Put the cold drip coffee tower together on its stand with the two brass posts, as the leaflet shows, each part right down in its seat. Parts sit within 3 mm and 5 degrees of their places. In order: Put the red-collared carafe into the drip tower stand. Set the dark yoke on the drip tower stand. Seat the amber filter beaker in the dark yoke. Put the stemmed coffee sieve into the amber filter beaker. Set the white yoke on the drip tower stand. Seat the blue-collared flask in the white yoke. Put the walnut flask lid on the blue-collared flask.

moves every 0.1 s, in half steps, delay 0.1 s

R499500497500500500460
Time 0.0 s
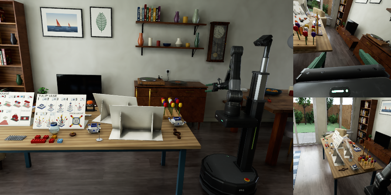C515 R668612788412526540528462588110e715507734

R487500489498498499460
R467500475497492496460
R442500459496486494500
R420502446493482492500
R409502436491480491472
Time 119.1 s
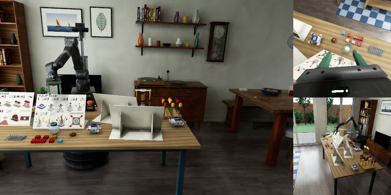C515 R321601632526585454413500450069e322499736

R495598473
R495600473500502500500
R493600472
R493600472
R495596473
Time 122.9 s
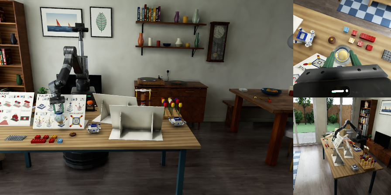C515 R332634624528585455416500446047e326520715

R566430561500488500500
R566430561500486500500
R567430559500486500500
R569430560500486500500
R568430562500486500500
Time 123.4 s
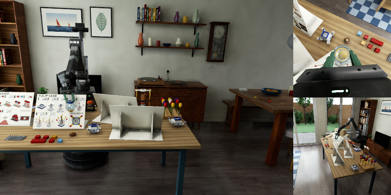C515 R349615640533585459423500437047e333504731

R566430561500486500500
R566430561500484500500
R566432561501484498500
R568434562501484498500
R570436563500484500500
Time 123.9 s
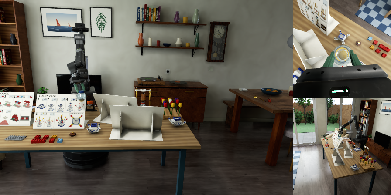C515 R367597656539585464432500427047e338492749

R571438565500482500500
R572444566500480500500
R573450569500480500500
R577456571501480498500
R578464573501478498500
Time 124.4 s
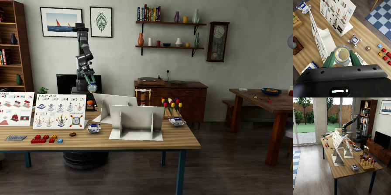C515 R387583674544585471446500416047e340485766

R580474574500476500500
R581484577498476499500
R582492578499476497500
R582498578501476498500
R582500578500476500500
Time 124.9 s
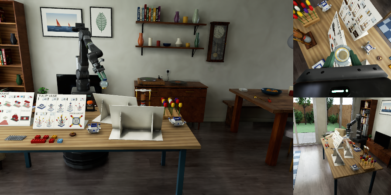C515 R409578694550585481465500406047e342482776

R581502577500476500500
R581502577501474498500
R581502577501474498500
R581502577500476500500
R581504577500476500500
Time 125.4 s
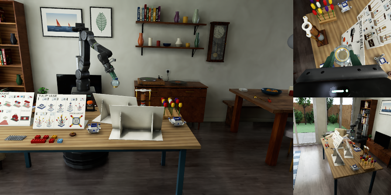C515 R431579714552585493487500401047e348482780

R581504577501476498500
R579502576501478498500
R578504578500478500500
R579504576500478500500
R579504576501478498500
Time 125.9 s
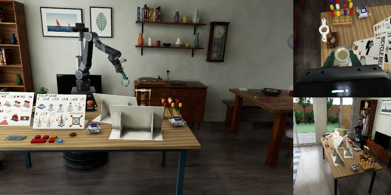C515 R454581735552585504509500400047e358485782

R579504576501480498500
R577504575501480498500
R574502571501482498500
R568502566501484498500
R553500552500488500500
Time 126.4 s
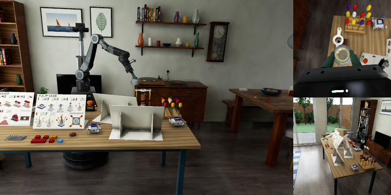C515 R475583755551585514526500404047e371490785

R534498534498492499500
R515498516
hold
hold
hold
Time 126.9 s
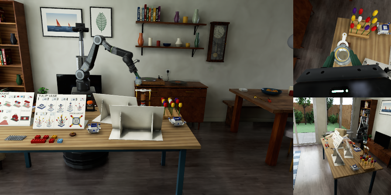C515 R482584761550585516531499405047e376492787

R497496501
hold
R496496500
R494496499
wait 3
R513498504
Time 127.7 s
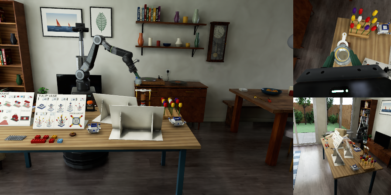C515 R481583761550585516531499405047e376492787

R533500509
R552504516
R559510520503500499500
R546522515
R527532509
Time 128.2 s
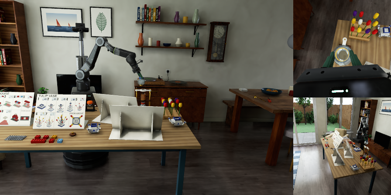C515 R492585764550585517531500405047e384497787

R512534503
R501528503
R497516501
hold
hold
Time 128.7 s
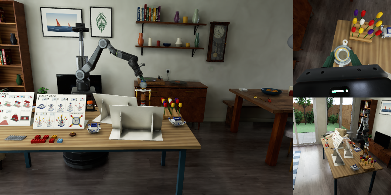C515 R496593765550585517531501405047e389501787

hold
R497500501
R497504501
R499508502498500499500
R499508502
R496508503
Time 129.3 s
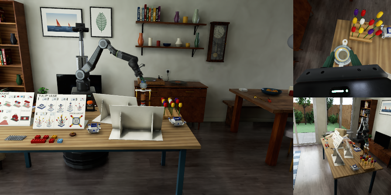C515 R496595765551585516531500405047e390501787

R496508503
R497508501
R497510501
R498510499
R497508501
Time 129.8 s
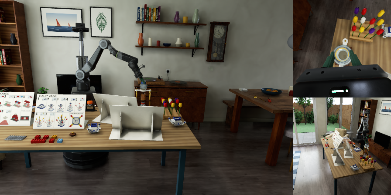C515 R496598766551585516531500405047e391502787

R497504501
hold
hold
R497500501499500502518
hold
R497500501500500500500
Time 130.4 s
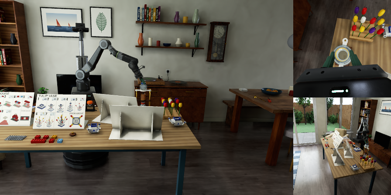C515 R496599766550585516531500405047e391503787

hold
hold
hold
hold
hold
R487478496
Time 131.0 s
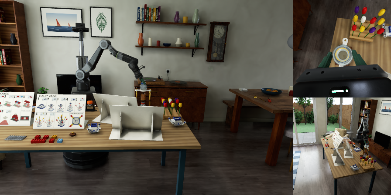C515 R496599766550585516531500405065e391503787

R471458491500500500470
R452438479500502500500
R439436466500506500500
R430456442500512500500
R426482424500516500500
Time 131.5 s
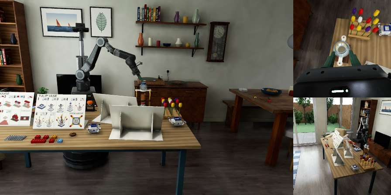C515 R487588761551585515529500404035e382496786

R424496414500520500500
R425498412500522500500
R424500414500522500500
R424500414500522500500
R422498413499522502500
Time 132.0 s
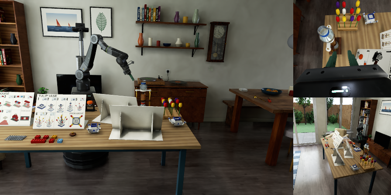C515 R468586739553585506512500401035e370490781

R422498413499522502500
R422500413500522500500
R424498414500524500500
R424498414499524502500
R422498413499524502500
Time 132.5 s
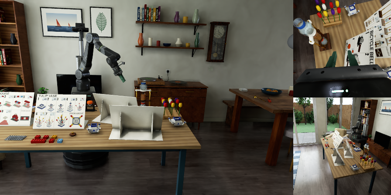C515 R448586715553585495491500400035e361488775

R422500413500524500500
R422498413498524499500
R422498413498524499500
R422500413499522502500
R423512416499522502500
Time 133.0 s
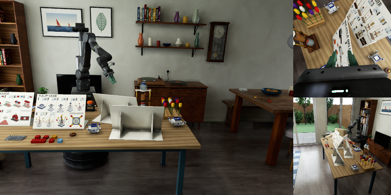C515 R427586691551585484469500405035e355487768

R426522418500522500500
R427534420500522500500
R428546423500522500500
R433556428497520501500
R436562431497518501500
